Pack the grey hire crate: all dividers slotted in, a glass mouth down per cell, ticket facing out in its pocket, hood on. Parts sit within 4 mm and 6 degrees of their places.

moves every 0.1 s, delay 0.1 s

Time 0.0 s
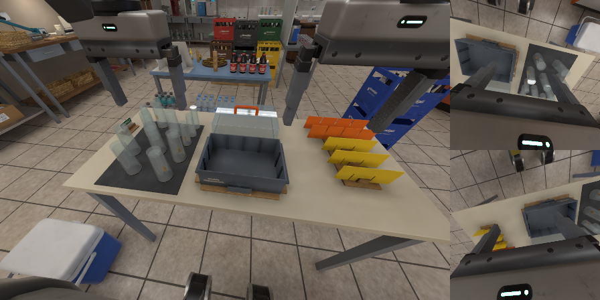C545 R537534296500600500401500514110e601490265 L464536315501600500401501514110e399493286 E508545

hold
B505500501
B516500503
B531500505
B545500507
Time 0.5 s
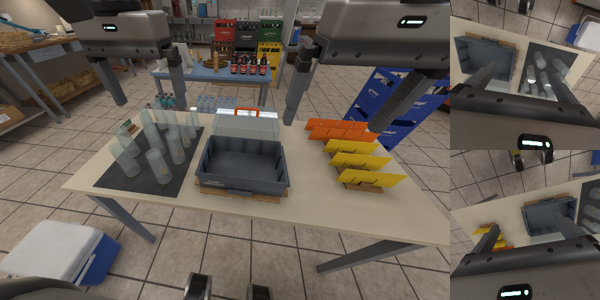C545 R537533296500600501401500514110e601490264 L464536315501600500401501514110e399493285 E508545

B553500508
B556501509
B553501509
B545500508
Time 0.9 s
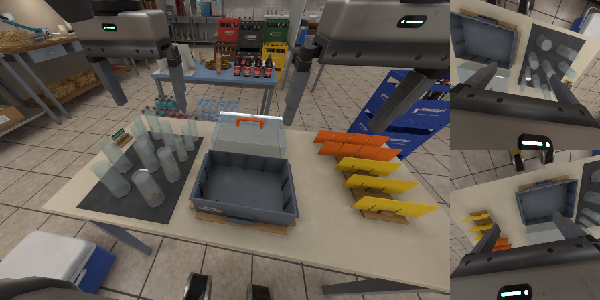C545 R537534296500600500401500514110e601490262 L464536315501600500401501514110e399493283 E508545

B534500505
B519500503
B505500505
B498500517
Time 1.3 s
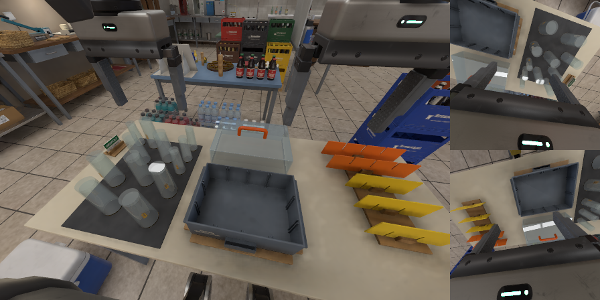C545 R537534296500600500401500514110e601490264 L464537315500600499401501514110e399493285 E508545

B498500534
R499500501 B500500549
L498501501 B501500557
R499500500 B501500556
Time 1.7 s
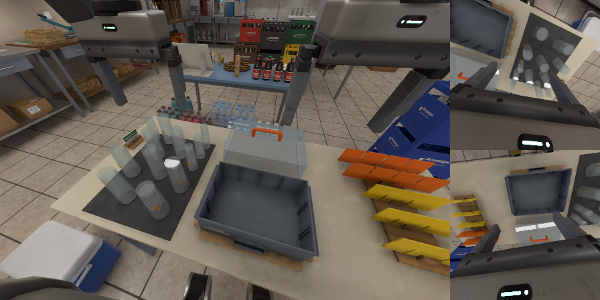C545 R537534296500600500401500514110e602490263 L464536315501600500401501514110e401493288 E508545

B500500547
B500500532
R501500500 L502500500 B500500514
R502500500
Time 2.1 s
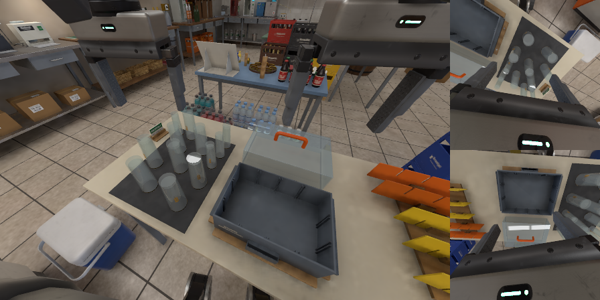C545 R537533296500600500401500514110e601490265 L464537315501600500401501514110e399493286 E508545

hold
hold
hold
E498500
E481504
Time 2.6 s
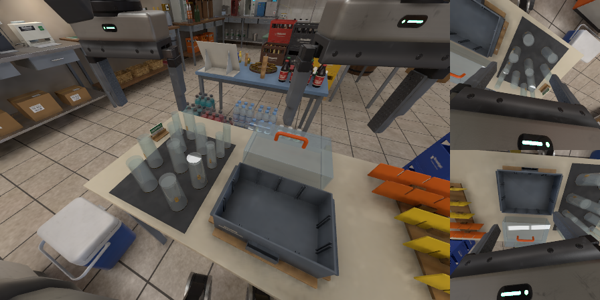C545 R537533296500600500401500514110e601490265 L464537315501600500401501514110e399493286 E508545

E452510
E423516
E408518
E415517
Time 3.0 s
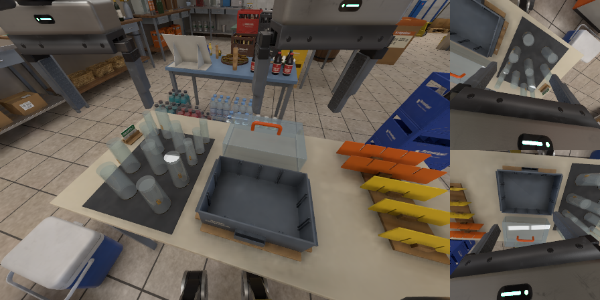C548 R522533303500600500400500493110e591490287 L446536306501600500400501492110e389492263 E496548

E443511
hold
hold
hold
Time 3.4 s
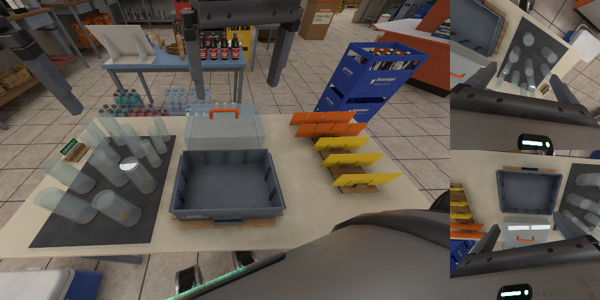C550 R503532307500600500405500468110e574489309 L429535292501600500405501468110e385491236 E482550

hold
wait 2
R509503500500505500500 L494503498500506500500
R521507500500510500500 L487506495500513500500
R534511501500516500500 L479509492500521500500
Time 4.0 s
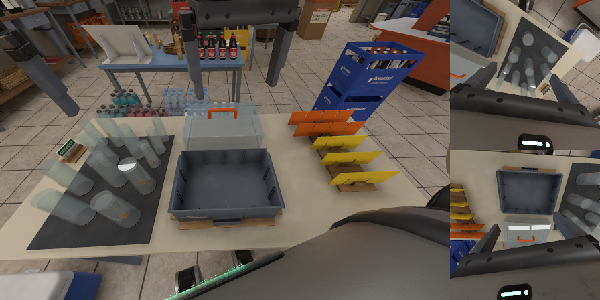C550 R504532307500600500404500471110e576489309 L428535291501600500404501471110e384492235 E481550

R545514501500521500500 L472512490500528500500
R549516501500524500500e547521480 L468514488500532500500
R550516501500525500500e546524476 L468515488500533501500
R550516501500524499500e543530475 L468514488500533501500
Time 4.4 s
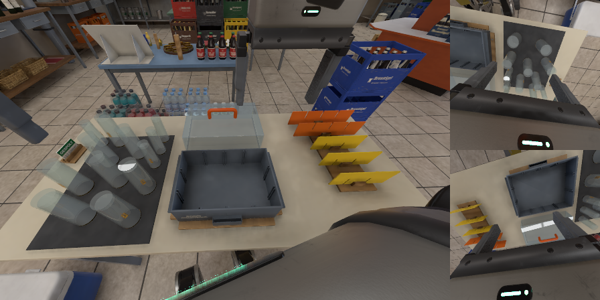C550 R522538308499600500400499500110e593497303 L417540287501600500401501510110e377501228 E481550

R550516501500524499500e539534473 L468514488499533500500
R550516501500524499500 L467514488499532500500
R551516501500524499500 L467514489500532501500
R551516502500524500500 L468514489500532501500
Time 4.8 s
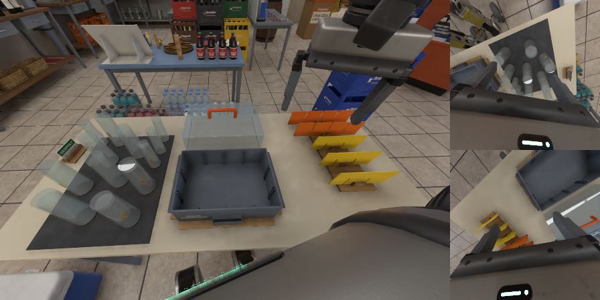C550 R544545308500600500407499537110e611512291 L402547282501600500417501556110e373511218 E481550

R547515502500523500500 L471513490500530501500
R532510501500516499500 L481509493500520500500
R516505501500508499500e505508487 L491504497500509500500e501504496
R509502501500504499500e503499491 L496502499500504501500e501499497
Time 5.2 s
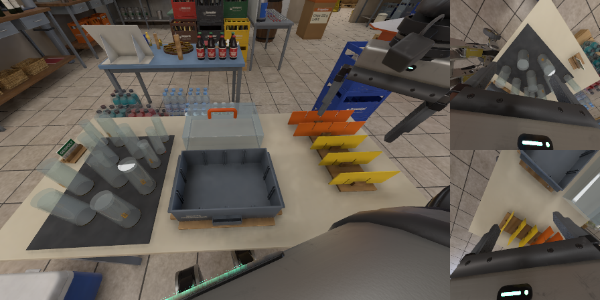C550 R563552308499600500423499564110e620529277 L390552277501600500447500585110e372518211 E481550

R509502500500504499500e503500492 L497501499500503501500
R509502500500504499500e503502493 L497501498500503500500
R509502501500504500500e503502493 L496501499500503500500
R508503501500503500500e503502492 L496502499500503500500
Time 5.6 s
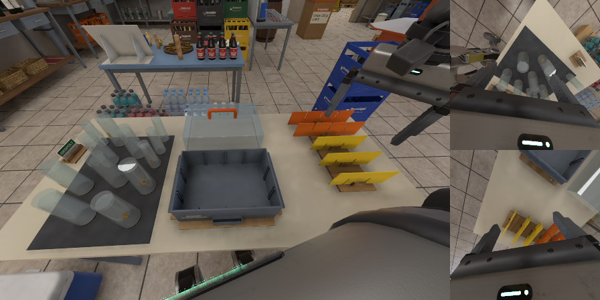C550 R567553309500600500428500569110e622530273 L389553277500600500452500588110e372518210 E481550

R508503500500504500500e503502493 L497501499500503500500
R508503500500504500500e502502492 L497501499500504500500
R508503500500504500500 L497501499500504500500
R508502500500504500500 L497502499500503500500
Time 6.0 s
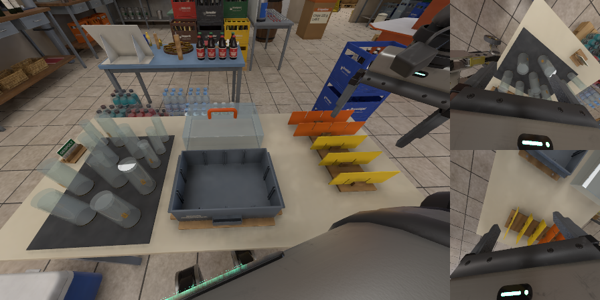C550 R571554309500600500432500573110e623531270 L387553276500600500457500590110e372519209 E481550

R509502500500504500500 L497502499500503500500
R521507501500510500500 L495502498500505500500
R537513501500518500500e505500464 L493502497500506500500
R543514501500520500500e505493457 L495502498500505500500
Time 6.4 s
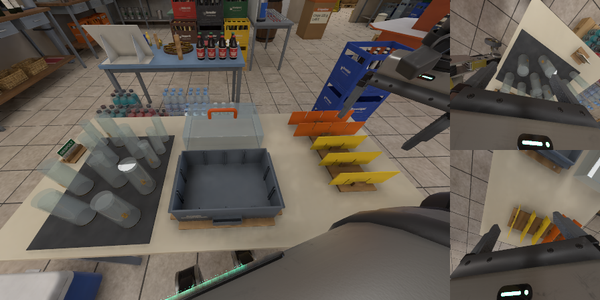C550 R577556309500600500439500579110e624533264 L386554276500600500462500593110e372520208 E481550

R539512501500518499500e502489465 L497502499500503500500
R528509501500514499500e500490476 L498501500500502500500e500500499
R518506500500509500500e499492484
R511503500500505500500e499494492
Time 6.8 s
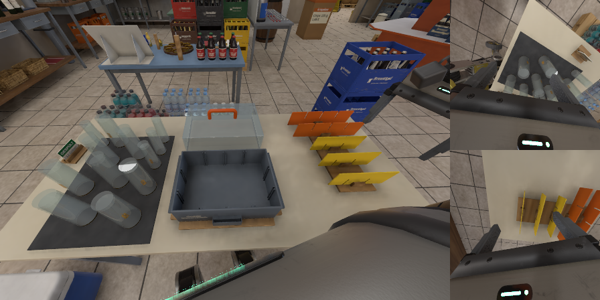C550 R593562309500600500463500593110e625529249 L384555275500600500468500595110e372520207 E481550

R505501501500503500500e500495495
hold
hold
R500500500
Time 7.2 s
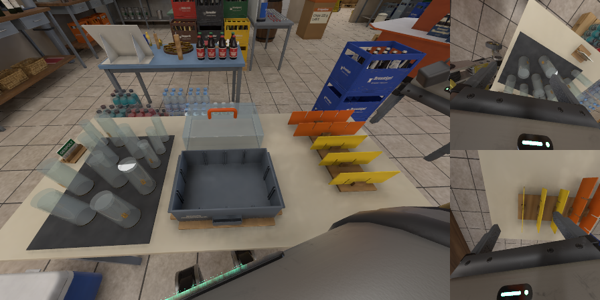C550 R596562309500600500468500595110e625527246 L384555275500600500468500595110e372520207 E481550

hold
R500500500501500500460
R501504506501501500460
R502508514500502500460e500492509
R504515527499504500460e500490521
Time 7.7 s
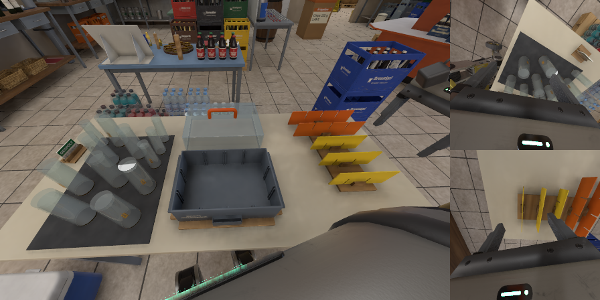C550 R596563311500600501468499595074e625527247 L384555275500600500468500595110e372520207 E481550

R505521539500506500500
R506524545500507500500
R507525546500507500500
R507526545501507499500
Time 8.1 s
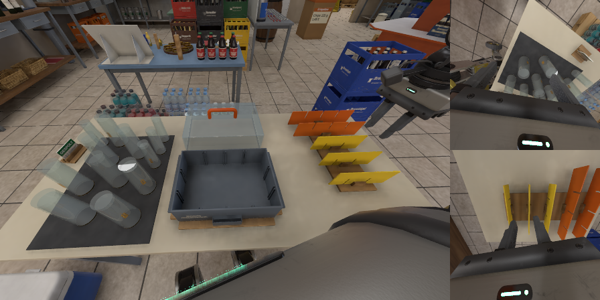C550 R598570323500600500475500597034e624525259 L384555275500600500468500595110e372520207 E481550

R507525546501507499500
R506524546501507500500
R506525546501507500500
R506523541501506500500
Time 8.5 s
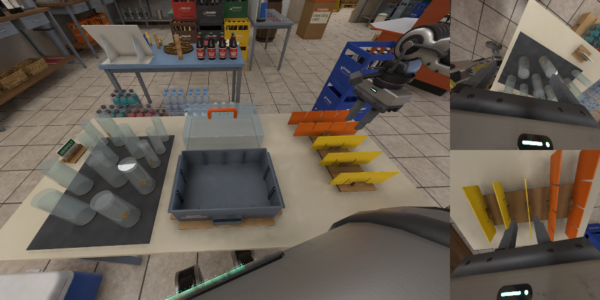C550 R601582346500600500487500599034e621528276 L384555275500600500468500595110e372520207 E481550

R505519535501505499500
R504513526501504499500
R503508517
R502504510500501500500
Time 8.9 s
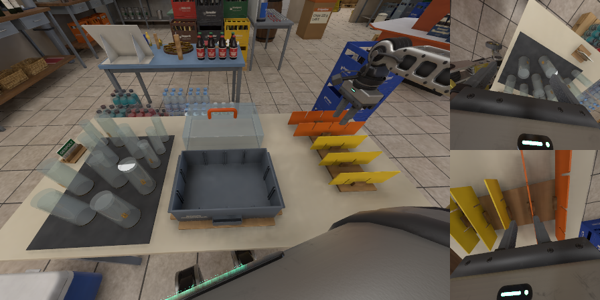C550 R603591361500600500495500600034e614533290 L384555275500600500468500595110e372520207 E481550

R501502505500501500500
R500501503
hold
hold
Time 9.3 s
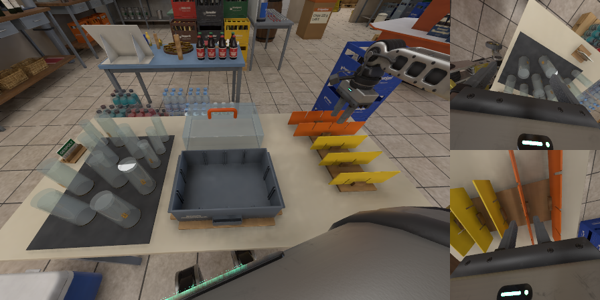C550 R604592364500600500496500600034e612534292 L384555275500600500468500595110e372520207 E481550

R500508501
R500517502
R499524502
R499525502
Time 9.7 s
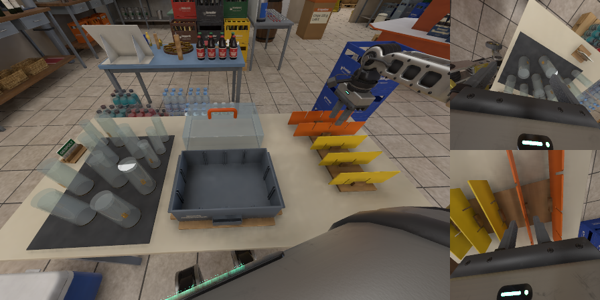C550 R604596365500600500496500600034e612535293 L384555275500600500468500595110e372520207 E481550

R500520501
R500513500
hold
R500501500
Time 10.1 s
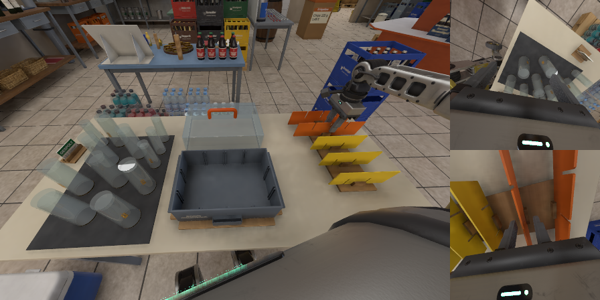C550 R604604365500600500496500600034e611537294 L384555275500600500468500595110e372520207 E481550

R500500500501500500466
hold
hold
hold
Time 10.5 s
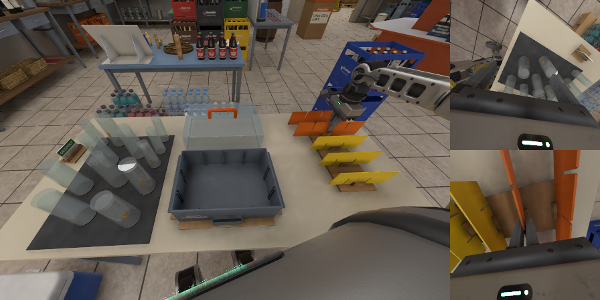C550 R604605365500600501496499600003e611537294 L384555275500600500468500595110e372520207 E481550

R500498500
R500490500
R498480499
R490470495
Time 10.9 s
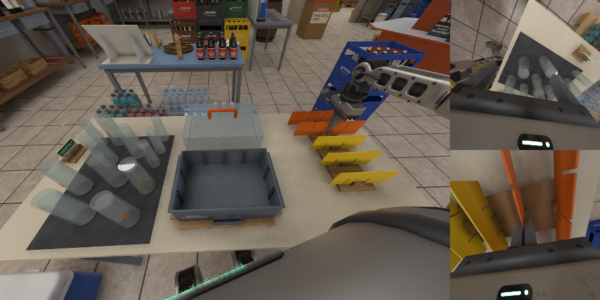C550 R604603365500600501496499600003e611537293 L384555275500600500468500595110e372520207 E481550

R480464490
R470468484
R461476480
R457480479
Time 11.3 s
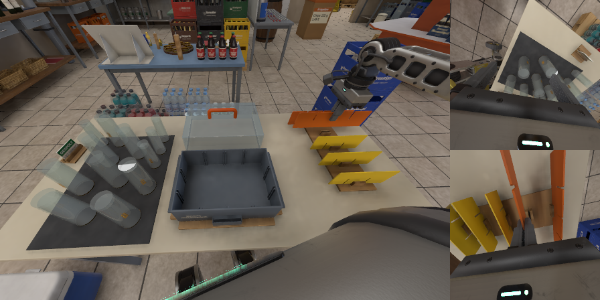C550 R596589361500600501496499600002e614533290 L384555275500600500468500595110e372520207 E481550

R456480478
R456481477
R456483477e497496507
R454489477e494498510
